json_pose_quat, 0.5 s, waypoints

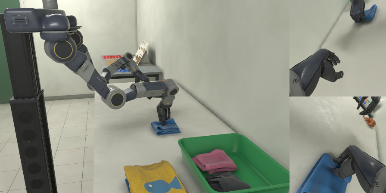R 538 32 821, 1 -14 -99, -6 99 -14, 9, tips 14 25 125, 19 49 125, 4 50 126, -13 47 122, -27 49 110. L 491 385 902, 0 0 -100, -81 58 0, 29, tips 15 -25 124, 21 -69 126, 4 -69 125, -13 -70 122, -28 -72 109. Base. Camera 217 -1182 1377, 17 94 -31, 98 -19 -1
{"right": {"position": [0.538, 0.032, 0.821], "rotation": [0.004, -0.028, 0.997, -0.069], "gripper": 0.009, "thumb": [0.014, 0.025, 0.125], "index": [0.019, 0.049, 0.125], "middle": [0.004, 0.050, 0.126], "ring": [-0.013, 0.047, 0.122], "little": [-0.027, 0.049, 0.110]}, "left": {"position": [0.491, 0.385, 0.902], "rotation": [0.001, -0.458, 0.889, 0.000], "gripper": 0.029, "thumb": [0.015, -0.025, 0.124], "index": [0.021, -0.069, 0.126], "middle": [0.004, -0.069, 0.125], "ring": [-0.013, -0.070, 0.122], "little": [-0.028, -0.072, 0.109]}, "base": [0.000, 0.000, 0.000]}

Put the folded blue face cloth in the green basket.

{"right": {"position": [0.543, -0.004, 0.925], "rotation": [-0.014, 0.151, 0.986, -0.070], "gripper": 0.001, "thumb": [0.018, 0.057, 0.114], "index": [0.020, 0.034, 0.118], "middle": [0.005, 0.040, 0.122]}, "left": {"position": [0.492, 0.385, 0.902], "gripper": 0.030, "thumb": [0.015, -0.024, 0.124]}}
